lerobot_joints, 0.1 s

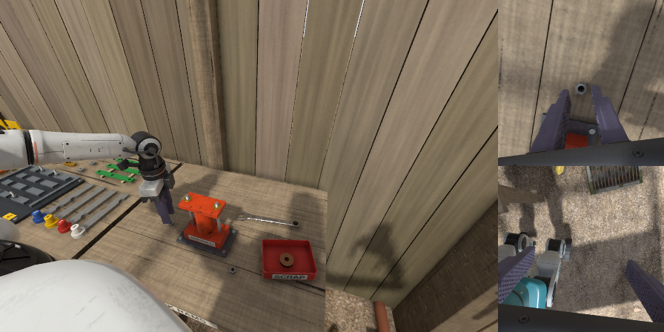R joints 128 63 -84 119 -53 115 -114, 300 -270 362, 0 0 -100, 0 -100 0, 128. L joints 48 98 -68 101 -88 70 -44, 320 550 44, 0 -1 -100, 74 67 -1, 30. Torso joints 379. Base. Camera 138 57 547, 64 53 -56, 64 -77 0
{"right_j1.pos": 128.2, "right_j2.pos": 62.6, "right_j3.pos": -83.7, "right_j4.pos": 118.7, "right_j5.pos": -52.5, "right_j6.pos": 114.6, "right_j7.pos": -114.3, "right_grip.pos": 100, "left_j1.pos": 48.4, "left_j2.pos": 97.7, "left_j3.pos": -67.9, "left_j4.pos": 100.7, "left_j5.pos": -87.8, "left_j6.pos": 70.3, "left_j7.pos": -44.3, "left_grip.pos": 24, "t1.pos": 378.8, "forward.pos": 0.0, "left.pos": 0.0, "turn_left.pos": 0.0}

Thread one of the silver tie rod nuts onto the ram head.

{"right_j1.pos": 128.2, "right_j2.pos": 62.6, "right_j3.pos": -83.7, "right_j4.pos": 118.7, "right_j5.pos": -52.5, "right_j6.pos": 114.6, "right_j7.pos": -114.3, "right_grip.pos": 100, "left_j1.pos": 48.0, "left_j2.pos": 97.7, "left_j3.pos": -68.3, "left_j4.pos": 100.7, "left_j5.pos": -88.1, "left_j6.pos": 69.4, "left_j7.pos": -44.4, "left_grip.pos": 24, "t1.pos": 378.8, "forward.pos": 0.0, "left.pos": 0.0, "turn_left.pos": 0.0}
